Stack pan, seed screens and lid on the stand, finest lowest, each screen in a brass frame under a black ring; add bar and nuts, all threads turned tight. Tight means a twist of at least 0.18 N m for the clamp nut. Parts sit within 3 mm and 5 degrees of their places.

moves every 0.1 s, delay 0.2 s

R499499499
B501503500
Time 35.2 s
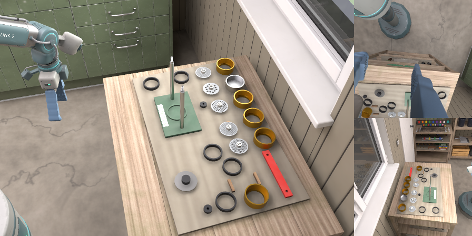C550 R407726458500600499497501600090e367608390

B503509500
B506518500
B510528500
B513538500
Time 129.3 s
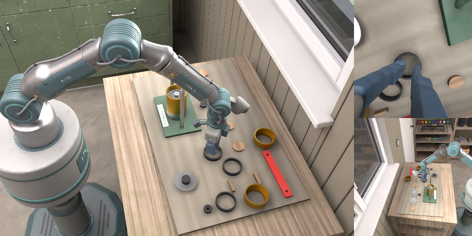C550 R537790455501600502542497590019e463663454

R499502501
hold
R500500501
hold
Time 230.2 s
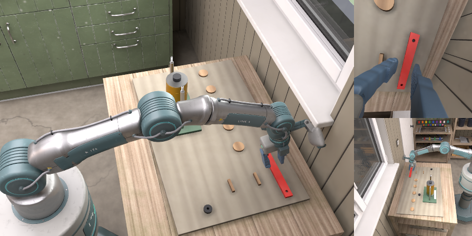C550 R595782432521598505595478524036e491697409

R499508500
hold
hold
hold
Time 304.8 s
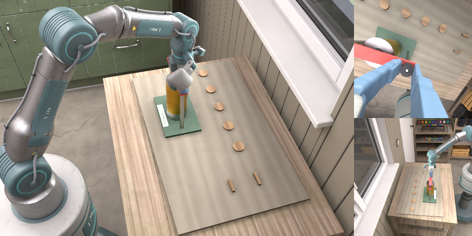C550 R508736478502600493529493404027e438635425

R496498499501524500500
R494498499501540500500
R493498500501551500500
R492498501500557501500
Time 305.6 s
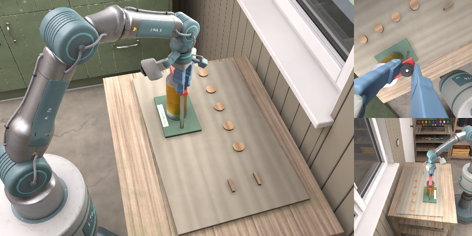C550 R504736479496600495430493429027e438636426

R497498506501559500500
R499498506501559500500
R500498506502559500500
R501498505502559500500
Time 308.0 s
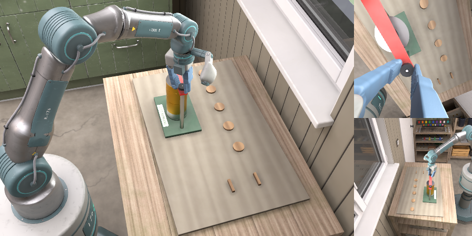C550 R510737480507600497587493452027e437635425

R499498499500497500509
R501497500500488500500
R502497502500477500500
R502498504500461500500
R500499506500448499500
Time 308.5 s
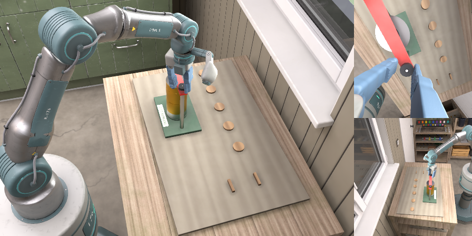C550 R510736480507600497592493462036e438635425

R498498507500442499500
R496498507500442499500
R495499507500442500500
R494499506500441500500
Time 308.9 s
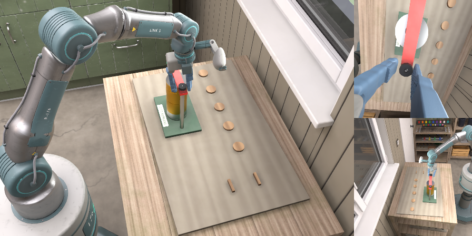C550 R511736483507600501597493524036e437635425

R493498504500441500500
R491498502500441499500
R490498501500441500500
R490499499500442500500
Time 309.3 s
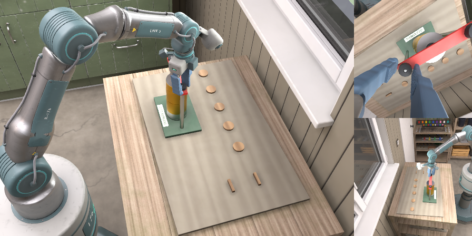C550 R509736486503600505546494588036e438635425

R491499497500442500500
R491499495500441500500
R491498494500441500500
R492499492500441500500
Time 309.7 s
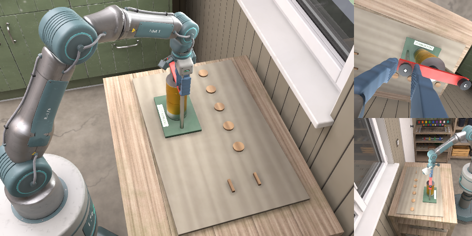C550 R505736486498600506465494593036e438635425

R495498491500442500500
R497499490499442500500
R498499490499441500500
R499499491499441500500
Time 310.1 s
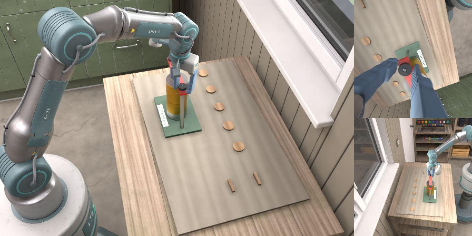C550 R502736483494600502403494525036e437635425

R502498490499442500500
R504498491499442500500
R505499492499441499500
R506499494499441499500
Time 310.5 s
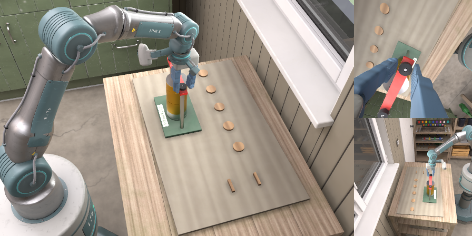C550 R502736480494600497412494453036e438635425

R507498496499442499500
R507498497499444500500
R506499499499454500500
R504500500500467499478
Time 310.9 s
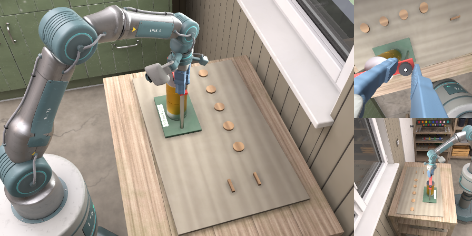C550 R505736477499600494477493403036e438635425

R501499501500482499500
R499498501
hold
R498499500500502500500
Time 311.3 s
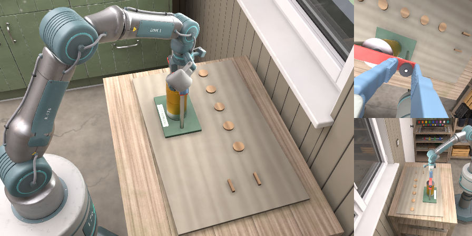C550 R508736478502600493528493404036e438635426

R497499500501511500500
R496499499501524500500
R494499499501540500500
R492499500500552500500
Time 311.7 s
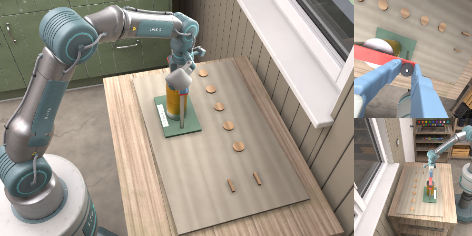C550 R507736478502600493518493402027e438635426

R492499501501557501500
R492499503501558501500
R493499504501558501500
R494499505501559501500
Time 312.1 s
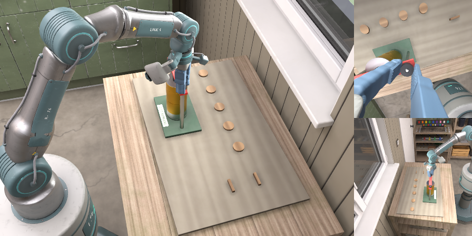C550 R505736478498600493456493410027e438635426

R496499505501559501500
R497499506501559500500
R498499506501558500500
R500499506502558500500
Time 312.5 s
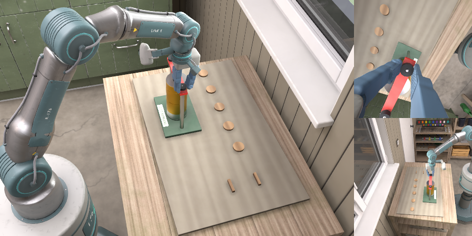C550 R503737481494600498404493474027e438636426

R501499505502559500500
R502499504501559501500
R503499503501559501500
R504499502502559500500
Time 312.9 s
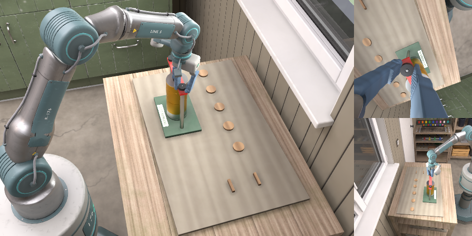C550 R504737484495600503416494555027e438635425

R504499501502559500500
R505499500502559500500
R505499498501559500500
R504499497501559500500
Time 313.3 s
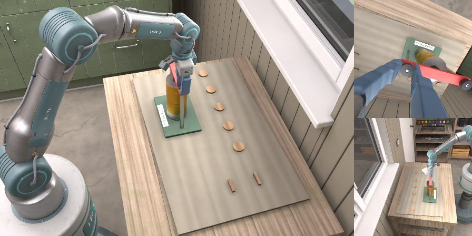C550 R506737485500600506486494599027e438635425

R504499495501558500500
R503499494501558500500
R502499493501559500500
R500499493501559500500
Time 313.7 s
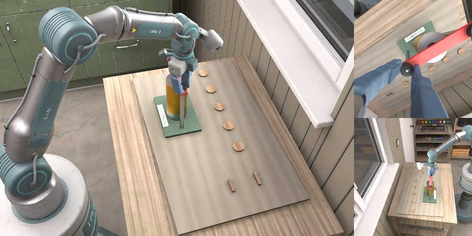C550 R509737484504600505565493576027e437635425

R499499492500559500500
R498499493500557500500
R497499494500546500500
R497499496500533500500
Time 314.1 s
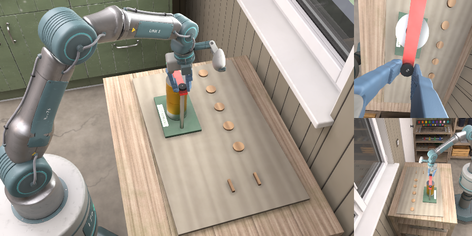C550 R510737481507600500599493491027e437635425

R497499498500518500500
hold
hold
hold
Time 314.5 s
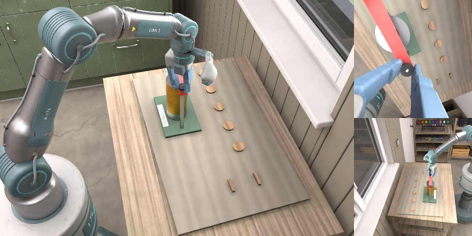C550 R510737480507600497587493452027e437635425

R499498499500499500510
R499498499500498500509
R501497500500489500500
R502497502500476500500
R502497504500460500500
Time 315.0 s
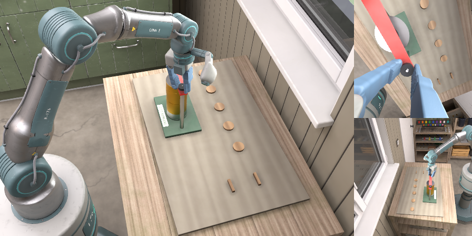C550 R510737480507600497588493453027e437635425

R501498506500448499500
R499498507500442499500
R496499507500441499500
R495499507500442499500
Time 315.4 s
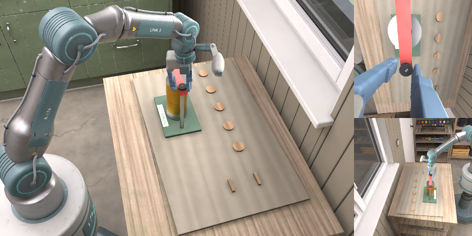C550 R511736482507600500600493502036e438635425

R493498506500442500500
R492498504500441500500
R491499502500441500500
R490499500500441500500
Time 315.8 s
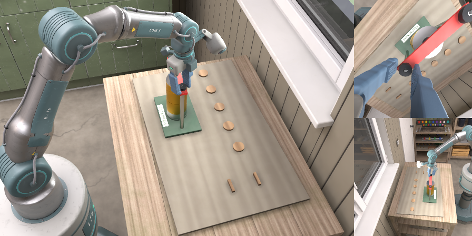C550 R509736485505600505564493576036e438635425

R490498499500441500500
R491498497500442500500
R491498496500442500500
R492499494500441500500
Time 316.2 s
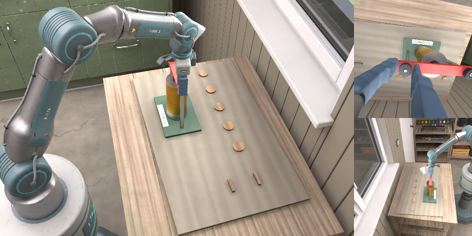C550 R506736486500600506484494599036e438635425

R493499492500441500500
R495499491500442500500
R496499490499442500500
R498499490499441500500
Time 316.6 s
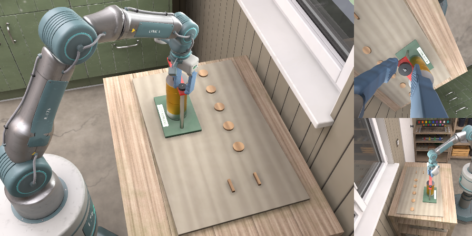C550 R503736484495600504416494554036e437635425

R500499491499441500500
R502498491499441500500
R503498491499442500500
R505498492499442500500
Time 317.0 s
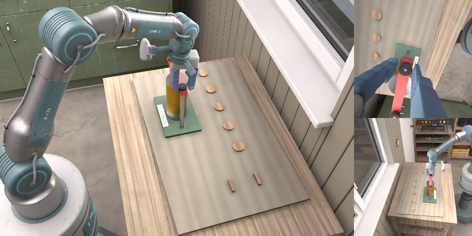C550 R502736481494600498404494472036e438635425

R506499494499441499500
R507499496500441499500
R507498497500444499500
R506498498499454499500
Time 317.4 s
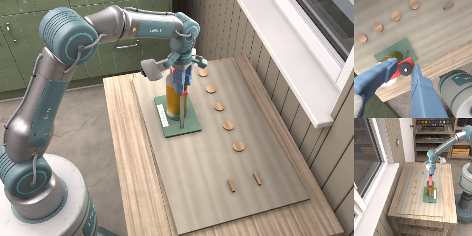C550 R505736478498600494468493406036e438635425

R504499500499467499478
R501500501500483500500
R499499501500494500500
hold
